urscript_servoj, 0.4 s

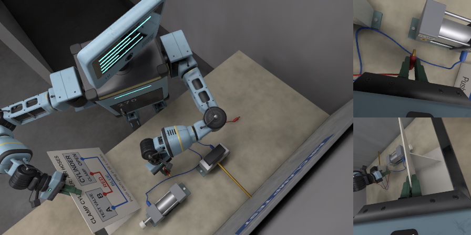R joints 92 94 -72 119 -63 51 8, 432 -363 237, 45 58 -68, 29 -82 -50, 3. L joints 96 11 -92 104 57 -98 -67, 450 7 86, 35 14 -93, 37 -93 0, 14. Torso joints 472. Base. Camera 690 63 1134, -43 8 -90, 35 93 -8
servoj([1.6138, 1.6325, -1.2590, 2.0698, -1.0960, 0.8939, 0.1337]) # right
rq_move(249) # right
servoj([1.6690, 0.1939, -1.6043, 1.8097, 0.9962, -1.7080, -1.1618]) # left
rq_move(222) # left
set_torso([0.472])
set_base([0.000, 0.000, 0.0000])

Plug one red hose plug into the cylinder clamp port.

servoj([1.6143, 1.6334, -1.2588, 2.0708, -1.0959, 0.8936, 0.1329]) # right
rq_move(254) # right
servoj([1.6343, 0.1350, -1.6351, 1.6802, 0.9499, -1.6319, -1.2271]) # left
rq_move(254) # left
set_base([0.000, 0.000, -0.0002])
